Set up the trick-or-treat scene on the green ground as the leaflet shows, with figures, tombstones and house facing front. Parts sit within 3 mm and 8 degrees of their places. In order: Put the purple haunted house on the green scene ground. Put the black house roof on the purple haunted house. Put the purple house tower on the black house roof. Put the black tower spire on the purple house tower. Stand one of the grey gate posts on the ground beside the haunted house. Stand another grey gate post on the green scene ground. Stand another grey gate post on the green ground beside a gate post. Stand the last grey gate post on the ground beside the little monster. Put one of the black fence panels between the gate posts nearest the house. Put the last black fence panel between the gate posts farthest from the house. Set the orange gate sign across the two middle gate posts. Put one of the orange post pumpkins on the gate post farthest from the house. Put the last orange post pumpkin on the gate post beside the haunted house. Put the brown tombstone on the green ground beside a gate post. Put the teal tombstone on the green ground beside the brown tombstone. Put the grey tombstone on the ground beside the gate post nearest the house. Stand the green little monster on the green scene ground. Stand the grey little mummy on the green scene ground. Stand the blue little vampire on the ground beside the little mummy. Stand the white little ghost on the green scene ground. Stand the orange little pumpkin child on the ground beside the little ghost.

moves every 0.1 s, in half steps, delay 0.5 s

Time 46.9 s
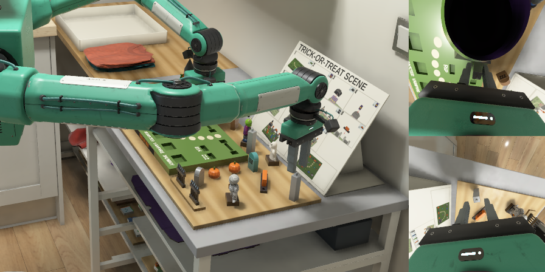C527 R568703607500600500430500429036e492640553 L512711705501600501592498540027e444628763

R498524500 L397482534500560502500e425504555
R498510500 L384494539500566502500e415514558
R498504499500500500464 L378498540500570502500e402520561
L376500539499572502500e395524557
L376502539500572502500e393532549
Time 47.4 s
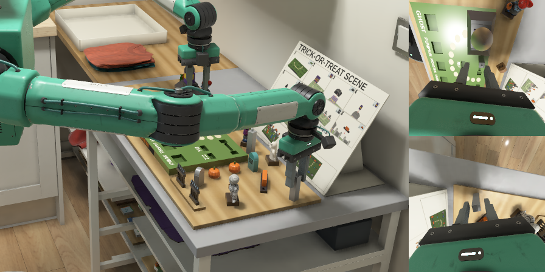C527 R568714607500600499428500431036e493645553 L505693707502600501597498525036e437619767

L380506538500572502500e391536541
L385516536500568502500e391540533
L404532530500556502500
L427544522500542500500
L457542510500526502500
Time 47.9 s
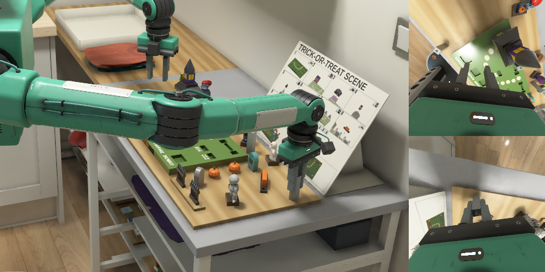C527 R568717607500600499428500431017e493647554 L474692718502600500593498464036e412623783

L480528503500512502500
L494514499
hold
hold
hold
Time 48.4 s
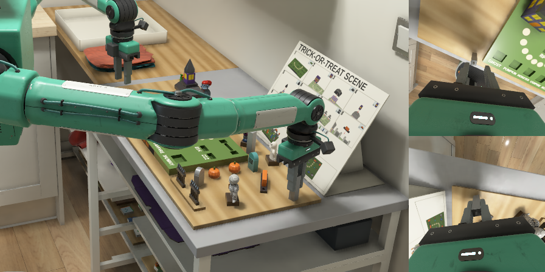C527 R568717607500600499428500431017e493647554 L450699726502600500564499423036e385634791

R494484501
R491468506
R479444522500504500500
R465428542500510500500
R450430564500514500500
R437446579500518500500
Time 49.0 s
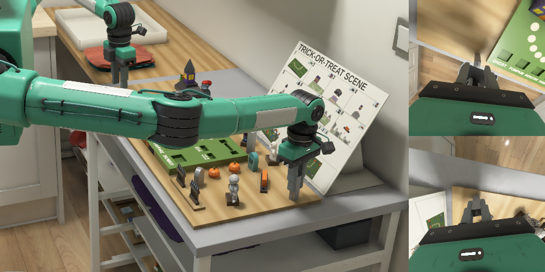C527 R568717607500600499428500431017e493647554 L449702727501600500562499421036e382635791

R431470589500520500500
R428488594500520500500
R428498594500520500500
R428498592502520500500
R432504585502518500500
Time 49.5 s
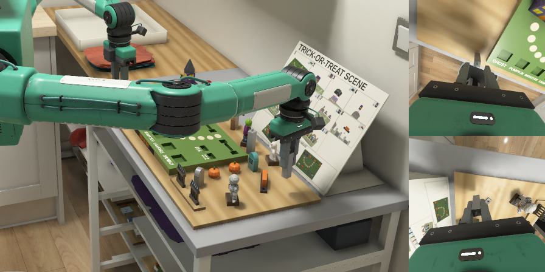C527 R562703616501600499424500435017e493639554 L449702726501600500562499421036e382635791

R439512577500516500500
R455528559500514502500
R468538539502510501500
R483534516
R493522504
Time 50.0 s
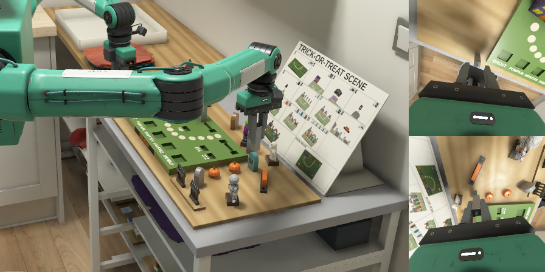C527 R544699641501600499413500451017e493637563 L449702727501600500562499421036e383635791

R498510499
hold
hold
hold
hold
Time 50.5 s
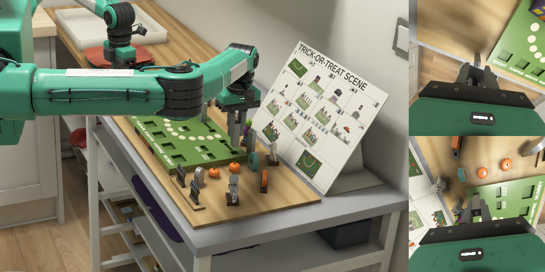C527 R533707655500600499408500460017e494640572 L449702727501600500562499421036e383635791

R500502498
R500506498498500499500
R500508498
R500508498
R500508498
R500508498
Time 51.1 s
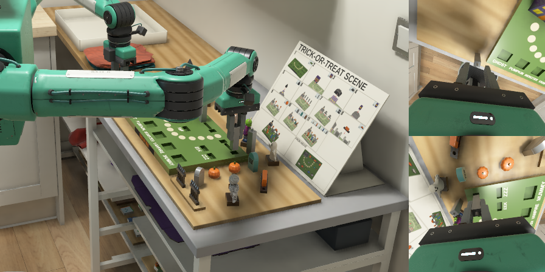C527 R533708655500600500408500460017e494641572 L449702727501600500562499421036e383635791

R498508499
R497508497
R497508497
R500508498
hold
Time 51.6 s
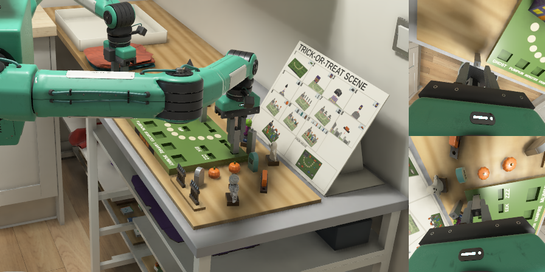C527 R534711655501600498408500460017e494642573 L449702727501600500562499421036e383635791

R498500499500502500510
hold
hold
hold
hold
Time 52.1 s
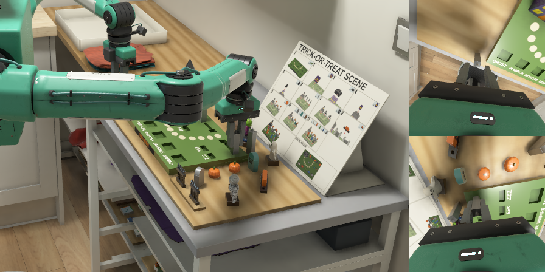C527 R534714655501600498408500460017e494644574 L449702726501600500562499421036e383635791

hold
R500486498 L500500498
R499468496 L499506496500498500500
R497440497 L499520496
R494418493e499452494 L497534497
R487406479 L498544499
R475404459 L498548499
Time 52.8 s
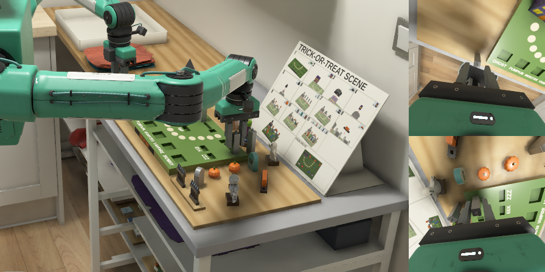C527 R534714655501600498408500461027e494644574 L449702727501600500562499421036e383635791

R459406434 L497538497
R446414414 L499524496
R436436400 L500510498
R433462395500500502500 L498504499500500498464
R432484391
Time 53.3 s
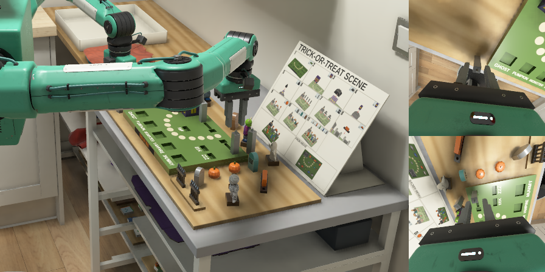C527 R532695653501600498408500461027e493634571 L449711726501600500563499422036e384637791

R432496391
R433500393500500502500
R431500393e451504395
R430500392e443504395
R432500391e435508396
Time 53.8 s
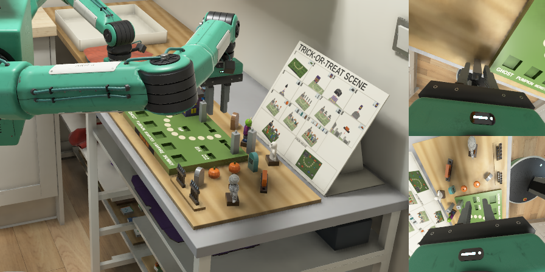C527 R517678630501600499408501461027e489624545 L449716726502600500563499422022e385638791

R433502393500500502500e428514398
R433502395e420516402
R437500404
R445500417
R460502440
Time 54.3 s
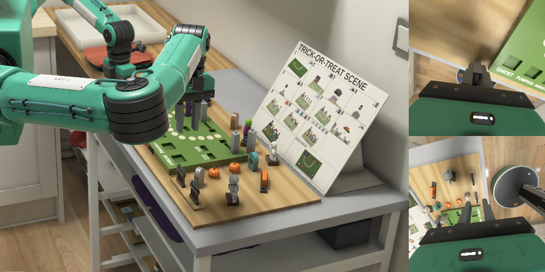C527 R499678602501600500408501460027e477625516 L449716726502600499562498422017e385638791

R476502463
R490500484
R495498495500500500500
hold
hold
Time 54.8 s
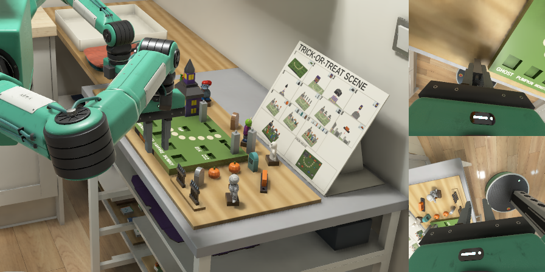C527 R483678578501600500408501461027e456629491 L449716726502600500562499422017e385638791

hold
hold
R500500500
hold
hold
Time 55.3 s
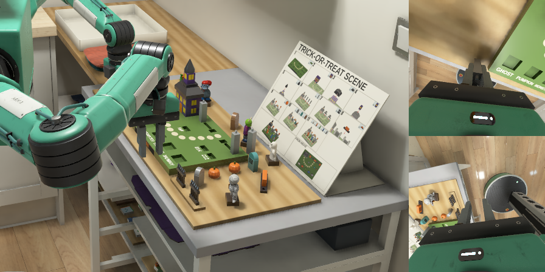C527 R481678575500600500408501460027e451630487 L449716726502600500562499422017e385638791

hold
L500482500
L501466498
L510452491
L527450485502502501500e540472494
L556466470502506501500e581462486
R500500500 L582484457500510500500e613462472
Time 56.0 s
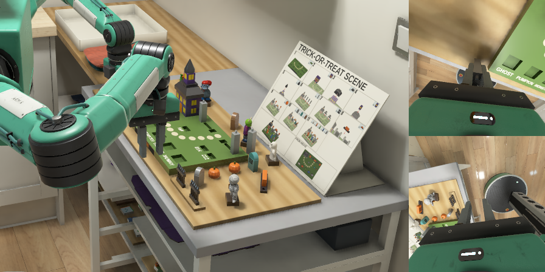C527 R481679575500600500408500460027e451630487 L449716726502600500562499422017e385638791

L602496446500512500500e629466462
L611498440500512498500e634472449
L614500437500512498500e629482439
L615498439500512498500e620486434
L615498439500512498500e612492427
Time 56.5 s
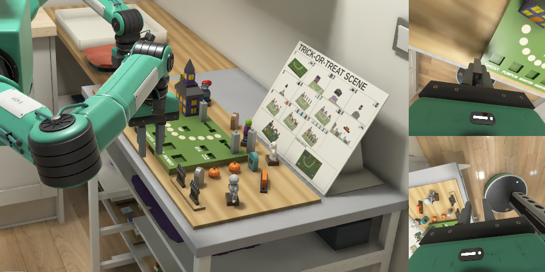C527 R481679575500600500408500460027e451630487 L457706721501600500560500420017e393633790

L615498441500512498500
L615498441500514498500
L609498442500512498500
L591498453501510498500e571506427
L568500465501508498500
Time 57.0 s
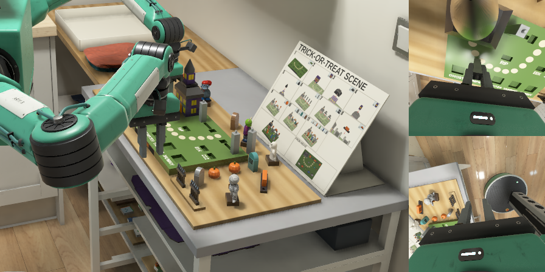C527 R481679575500600500408500460027e451630487 L487706706501600500551500414017e427626776

L539506482
L517510494
L504506501
hold
hold
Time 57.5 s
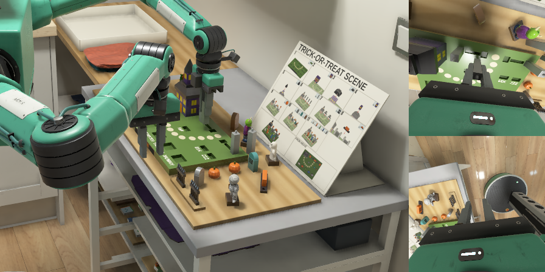C527 R481679575500600500408500460027e451630487 L515706691501600501541500409017e450627756

hold
hold
L499500502
hold
L497498503
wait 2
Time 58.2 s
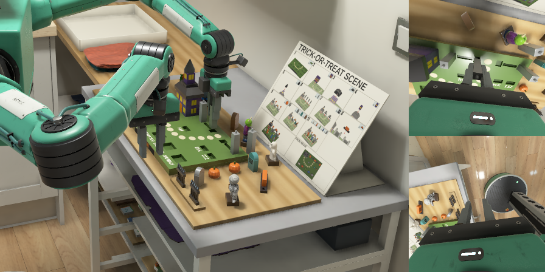C527 R481679575500600500408500460027e451630487 L519707689502600501540500409017e454628752

hold
L498500500
L498504500498502500500
L498508500
L498508500
L496508501
L496508501
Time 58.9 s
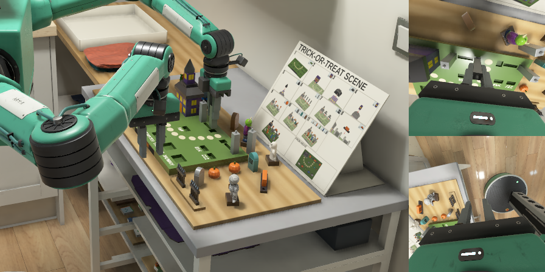C527 R481679575500600500408500460027e451630487 L519707689502600501541500409017e454628752

L498508500
L498508500
L498508500
L498508500
L498506500
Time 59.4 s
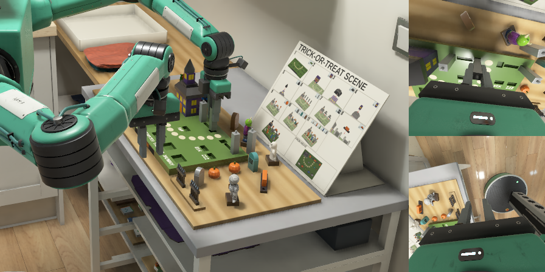C527 R481679575500600500408500460027e451630487 L519709689501600500540500408017e454630752

hold
L498500500500500500510
hold
hold
hold
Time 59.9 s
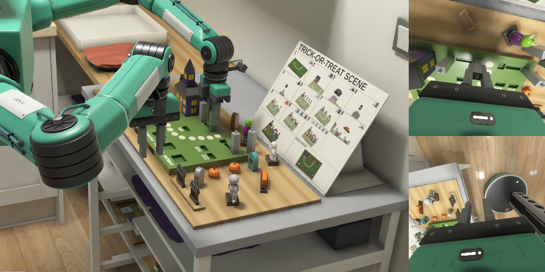C527 R481679575500600500408500460027e451630487 L519712689501600500540499408017e454631752

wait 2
L496482501
L498464500
L498442500e494472501
L501430498500504498509e495462497
L512444489500518500500
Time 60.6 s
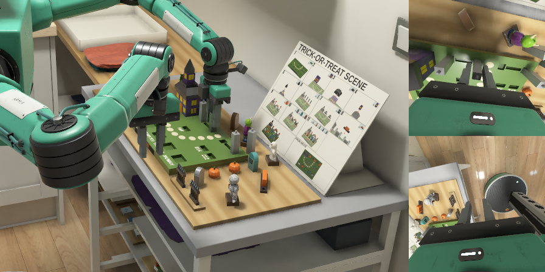C527 R481679575500600500408500460027e451630487 L519713689501600500540500408027e454632752

L527468477500538500500
L550488459500562500500
L569494444500582500500e553518423
L575498436500594500500e556522410
L575498436501596498500e551524407
